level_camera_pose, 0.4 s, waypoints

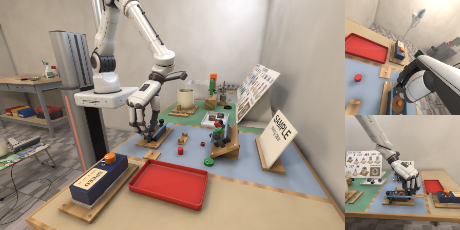R -106 269 574, 0 100 -1, -67 -1 -74, 15, tips 21 46 177, 34 81 178, 9 83 179, -14 57 92, -30 56 83. Base. Camera 340, -1 34 94, 100 3 0
R473567394500600499433499426015t500500500i500500500m500500500r500500500l500500500 B500500500

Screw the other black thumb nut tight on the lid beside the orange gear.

R474568394500600499400500501000t502514496i498492497m499489495r500500494l501501495
